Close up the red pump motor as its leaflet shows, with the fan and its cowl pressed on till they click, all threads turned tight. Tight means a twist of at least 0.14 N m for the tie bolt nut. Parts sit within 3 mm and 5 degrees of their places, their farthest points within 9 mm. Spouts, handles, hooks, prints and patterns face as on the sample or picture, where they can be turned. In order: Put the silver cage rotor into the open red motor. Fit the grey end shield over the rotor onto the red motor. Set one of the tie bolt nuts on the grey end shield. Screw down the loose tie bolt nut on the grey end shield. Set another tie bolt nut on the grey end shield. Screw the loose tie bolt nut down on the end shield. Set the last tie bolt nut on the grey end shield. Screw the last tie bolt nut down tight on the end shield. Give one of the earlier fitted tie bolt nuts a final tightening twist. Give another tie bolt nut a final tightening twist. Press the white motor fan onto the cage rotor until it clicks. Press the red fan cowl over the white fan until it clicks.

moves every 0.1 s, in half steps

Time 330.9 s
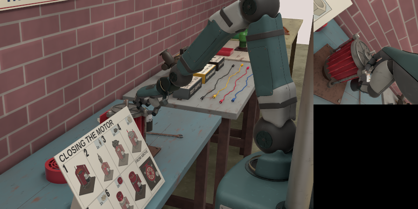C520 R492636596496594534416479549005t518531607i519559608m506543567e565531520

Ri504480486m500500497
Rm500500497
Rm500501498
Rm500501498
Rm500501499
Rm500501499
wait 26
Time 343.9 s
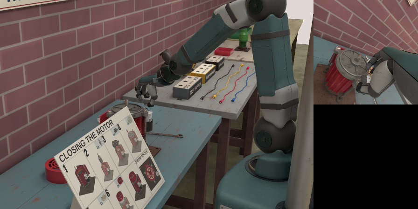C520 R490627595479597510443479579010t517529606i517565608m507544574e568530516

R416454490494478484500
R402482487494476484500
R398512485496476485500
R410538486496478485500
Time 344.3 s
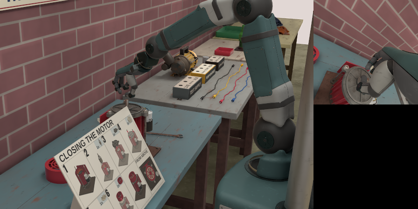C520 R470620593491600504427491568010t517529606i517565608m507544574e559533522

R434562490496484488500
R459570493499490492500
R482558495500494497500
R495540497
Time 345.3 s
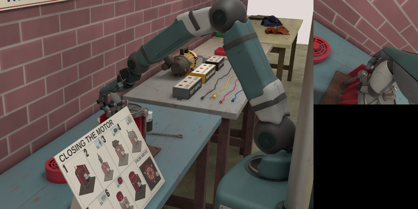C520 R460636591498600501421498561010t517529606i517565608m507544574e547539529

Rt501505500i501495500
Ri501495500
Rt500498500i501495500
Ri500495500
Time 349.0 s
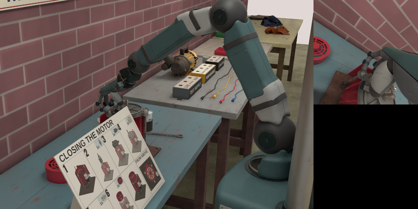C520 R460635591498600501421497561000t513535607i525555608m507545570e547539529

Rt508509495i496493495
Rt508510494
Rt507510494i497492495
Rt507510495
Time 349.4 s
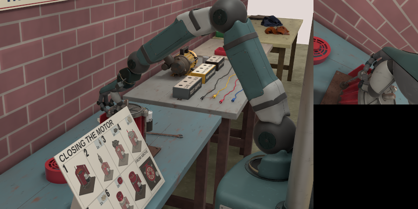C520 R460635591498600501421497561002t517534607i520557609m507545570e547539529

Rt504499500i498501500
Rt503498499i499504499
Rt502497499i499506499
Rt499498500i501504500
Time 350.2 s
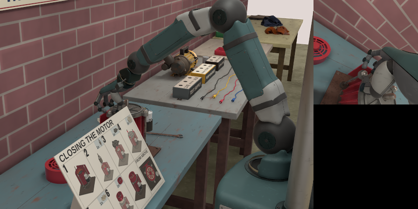C520 R460636591498600501421498561005t510532606i528560608m507545570e547539529

Rt501507499i499492498
Rt506511497i495489496
Rt507511496i494490495
Rt508508497i495492496
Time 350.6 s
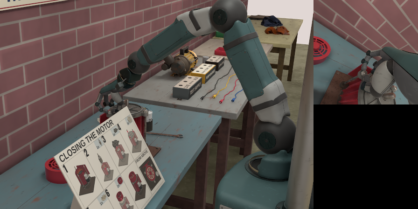C520 R460636591498600501421498561000t511535607i527555608m507545570e547539529

hold
Rt508508496
Rt507509495
Rt506509495i494493495
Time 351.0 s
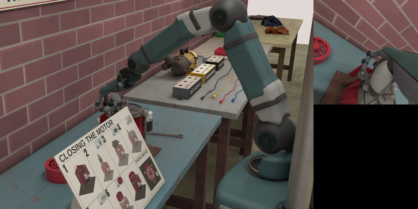C520 R460635591498600501421497561000t515535607i526555608m507545570e547539529

Rt506509495
Rt506509495
R504502508
R507500510i501492495
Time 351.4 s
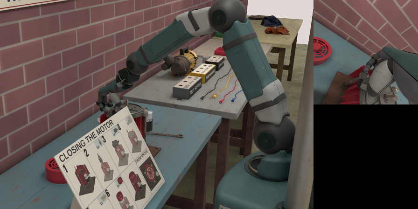C520 R459636590498600502420497560001t520534607i519556608m507545570e547539529

Rt501498500i499504500
Rt501497499i499506500
R507500507t499497499i499506500
Rt495498500i504503500
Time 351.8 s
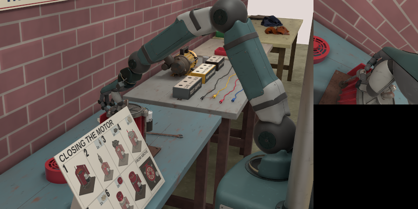C520 R461636592498600501421498561007t521531606i519562608m507545570e547539529

R496502495t491500500i508500500
R498500496t489502501i510497500
Rt492503500i506496500
Rt498505500i501494499
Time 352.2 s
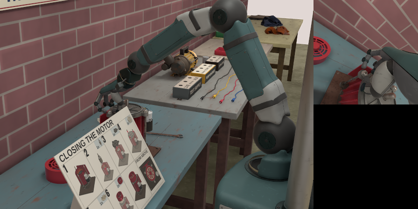C520 R460636591498600501421498561003t509533606i529559608m507545570e547539529

Rt504509498i496490497
Rt507511496i494489495
R500500503t508509497
Ri495493496
Rt507508495
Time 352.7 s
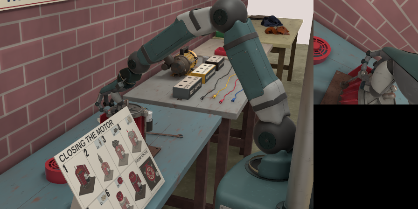C520 R461635591498600501421497561000t512535608i526554608m507545570e547539529

Rt507508495i495493495
Rt508508495
Rt507509495i496492495
hold
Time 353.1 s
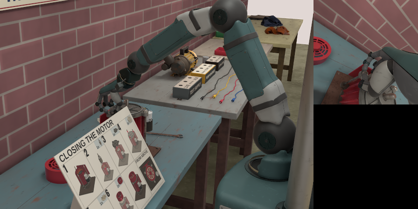C520 R460635590498600502421497561000t518535607i523556608m507545570e547539529

Rt504509495i497492495
hold
R507500510t500498500i498503500
Rt499492502i499507500
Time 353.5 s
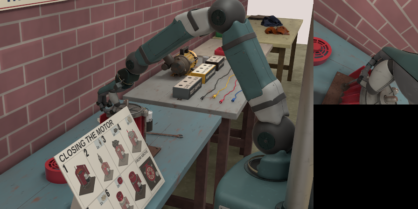C520 R459636590498600502420497560000t523540603i519555608m507545570e547539529

Rt498490503i499508500
Rt493493502i502505500
R498502499t490498501i507501501
R496500495t488501500i510498500
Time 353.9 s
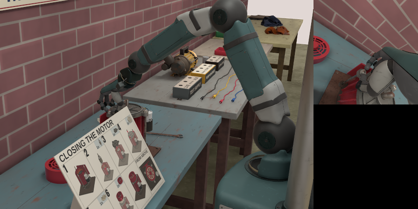C520 R461636592498600501421498561007t518531606i521563608m507545570e547539529

R498500496t489502500i508497500
R498500499t495504500i503495499
R498500499t502507499i497491498
Rt506511497i494489496
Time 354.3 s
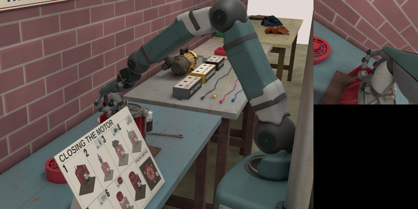C520 R460636591498600501421498561001t509535606i527557607m507545570e547539529

R500500500t509509497i495491496
R500502503
R500502503t509508496
Rt509508495i495493495
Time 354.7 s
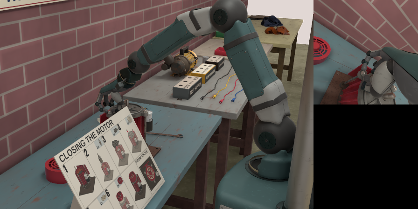C520 R460635591498600501421497561000t510536607i526554608m507545570e547539529

Rt510508495
hold
Rt511509495i497492495
R500502503500500500500t512510495
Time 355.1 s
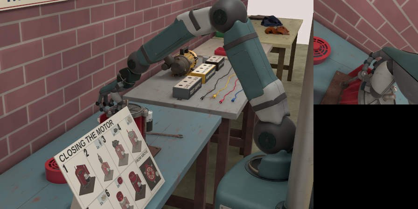C520 R460635591498600502421497561001t510535607i522557609m507545570e547539529

Rt512510494
Rt507499499i497500499
Rt504499499i497503499
Rt501497499i498505499
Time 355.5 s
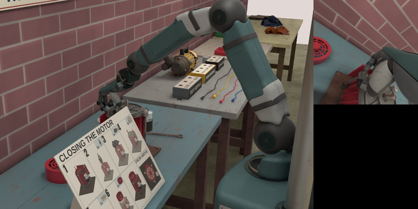C520 R460636591498600502420497561003t521533607i519558608m507545570e547539529

Rt499498500i501505500
R500500500t494499500i505502500
Rt490501500i508499500
Rt489502500i509497500
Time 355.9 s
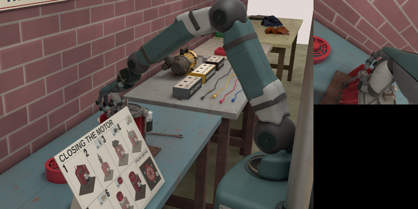C520 R460636591498600502421498561007t515531606i523562608m507545570e547539529

Rt493503500i505496500
Rt500506499i500493499
Rt505510497i495490496
Rt507511496i494489495
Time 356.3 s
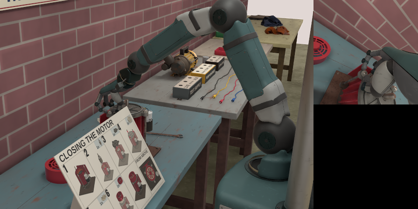C520 R460636591498600502421498561000t510535606i527556607m507545570e547539529

Rt508508497
Ri496493496
Rt508508496
Rt509508495i495493495
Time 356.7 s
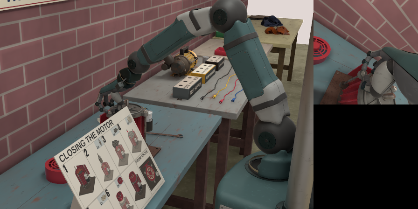C520 R460635591498600502421497561000t510536607i525555608m507545570e547539529

Rt510508495
hold
Rt511510495i497491495
Rt512510494
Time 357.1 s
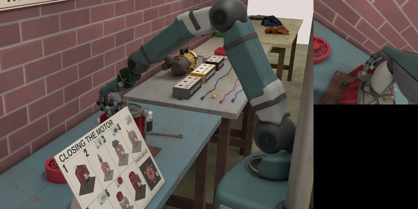C520 R460635591498600502420497561001t511534607i521557609m507545570e547539529

hold
Rt508507496i502494496
Rt507502498i500500499
Rt508497499i499506500
R498500496
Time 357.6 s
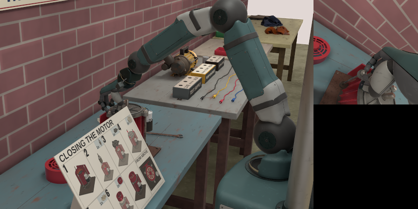C520 R461636591498600501421498561002t515534607i519558608m507545570e547539529

Rt503497499i500504500
R502500504t499499500i501501500
Ri502500500
R502500501t501500500i499500500
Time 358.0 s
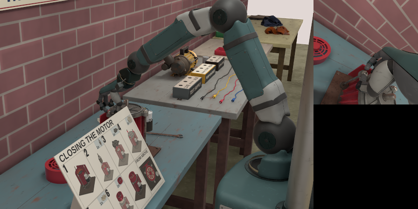C520 R460636591498600502421497561008t519531606i519563608m507545570e547539529

Rt499499500i499501500m500499502
Rt498499500i499502499m500499504
hold
R500490500
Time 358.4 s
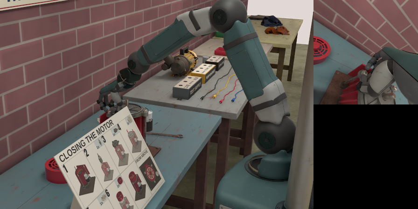C520 R460636591498600502421497561009t518530606i518564608m507544573e547539529

R500468503
R505444511498502499500
R514430529498506496500
R521432554496510495500
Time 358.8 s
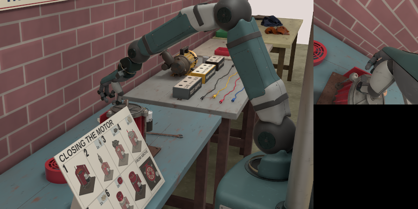C520 R462625594499600501422499562009t518530606i518564607m507544574e550538528

R530454575495514494500
R536484589495516494500
R539512594496518495500
R536536584496516495500
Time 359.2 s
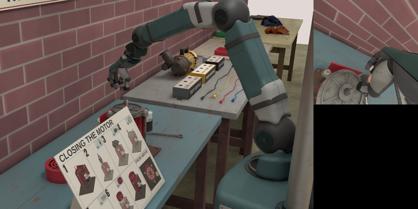C520 R469620611503600497430504571009t518530606i518564607m507544574e549540535

R528560561496510495500
R518570537498506496500
R510560517
R504540505
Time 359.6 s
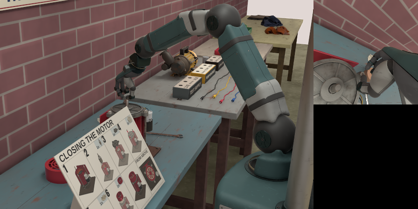C520 R473633620506600494434508574009t518530606i518564607m507544574e546546542

R502518501
hold
hold
hold
Rt500505500i500496500
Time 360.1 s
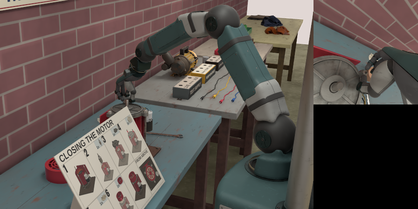C520 R473636620505600495434508574009t518530606i518564607m507544574e546546543

hold
Ri500495500
Rt500497500i501495500
Ri501495500
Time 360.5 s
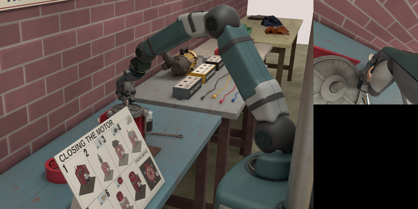C520 R473636620505600495434508574004t518532606i518559608m507544574e546546543

Rt500500499i500499499
Rt500505498i500497497m500500498
Rt501508497i501494496m500500497
Rt501505498i501495497m500500497
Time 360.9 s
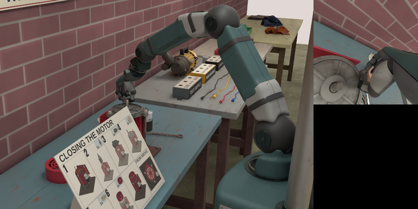C520 R473636620505600495434508574003t518533605i518559607m507544571e546546543

Rt501505499i501494498m500500497
Rm500500497
Rt500505498i501493497m500500497
Rt500506497m500500497
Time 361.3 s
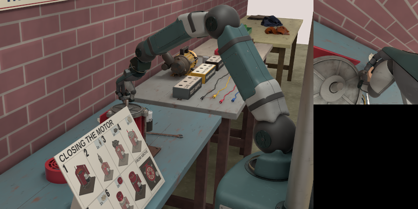C520 R473635620505600495434508574003t518533606i518559608m507544568e546546543

Rm500500497
Rt501506497m500500497
Ri502492496m500500497
Rm500501498
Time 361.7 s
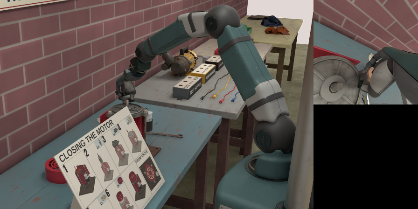C520 R473635620505600495434508574003t518534606i519559608m507544564e546546543

Rt501507497m500501498
Ri501491495
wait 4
Ri501494497m500500501
Rt500499500i500503500m500500502
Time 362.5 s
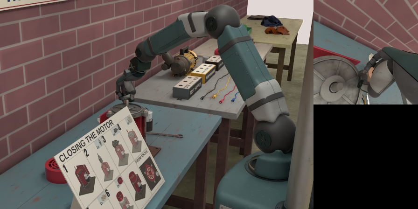C520 R473635620505600495434508574003t518534606i518559608m507545563e546546543

Rt500498500i501505500m500500503
Rt497498500i504504500
Rt493499500i507501500m500500502
Rt490501500i509497500m500500502
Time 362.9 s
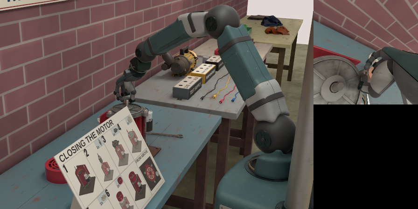C520 R473636620505600495434508574007t516532606i521563608m507545565e546546543

Rt492502500i507496500
Rt498505499i502494499m500500502
Rt503509498i496491497
Rt507511497i494489496
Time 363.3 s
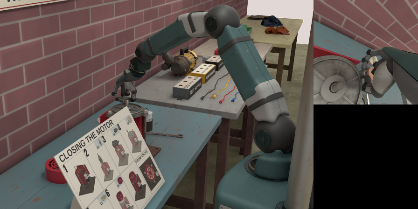C520 R473636620505600495434508574000t509536605i527556607m507545568e546546543

Rt508507498
Ri495493496
Rm500500501
Rt507507496
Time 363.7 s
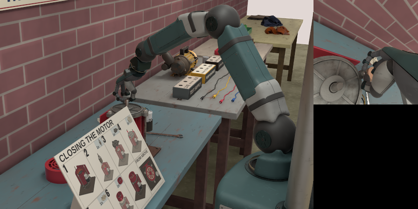C520 R473635620505600495434507574000t511536607i524556608m507545568e546546543

Rt508508495
Ri497492495
Rt508509495
hold
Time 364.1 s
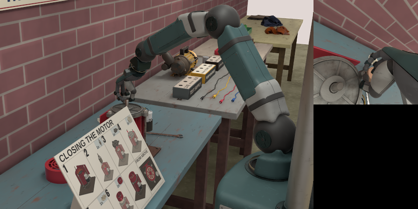C520 R473635620505600495434507574001t515535606i521557609m507545569e546546543

Rt506510495
Rt503499500i498501499
R500504500t503498499i497504499
Rt503497500i498505499
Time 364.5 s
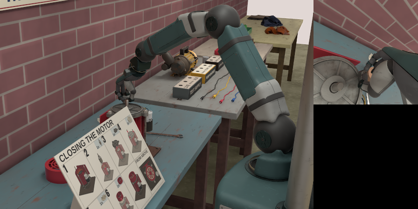C520 R473635620505600495434507574002t517534606i519558608m507545569e546546543

Rt499497500i501504500
Rt494499500i506502500
Rt490501500i509498500
Rt489502500i509496500
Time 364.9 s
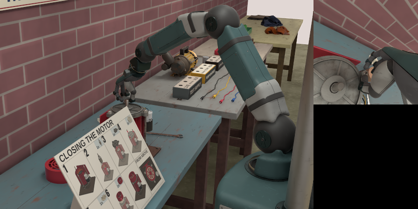C520 R473636620505600495434508574006t513532606i524563608m507545569e546546543

Rt494503500i504495499
Rt501507499i499493498
Rt506510497i494490496
Rt507511497i494490496
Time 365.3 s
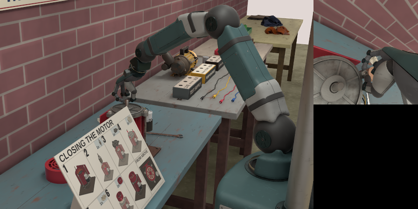C520 R473636620505600495434508574000t509536606i526556607m507545569e546546543

Rt508508497i496492496
hold
Rt508508496i496492495
Rt508508495
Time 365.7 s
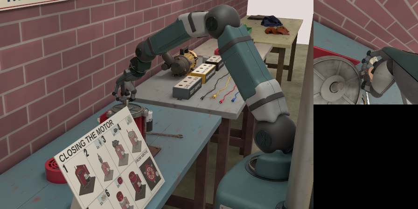C520 R473635620505600495434507574000t511536606i526556608m507545569e546546543

Rt508508495i495492495
Rt507508495i496492494
Rt507509495
hold
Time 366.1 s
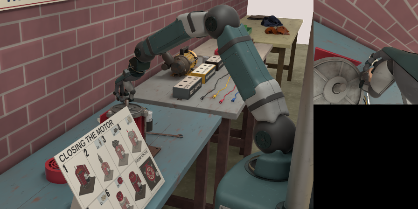C520 R472635619505600495433507574001t517535606i520558609m507545569e545546543

R507502507
R509502509t501498500i498503500
Rt501497500i498506500
Rt500497500
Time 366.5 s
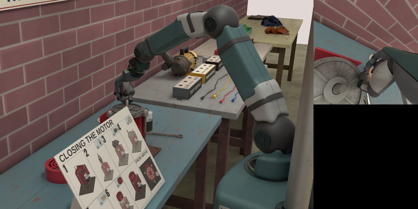C520 R472636619506600495433508574002t519534606i519558608m507545569e546546543

R503500502499502502500t495498500i503503500
R495500497t491500500i508499500
Rt489502500i510496499
R500500500t492503500i507496499
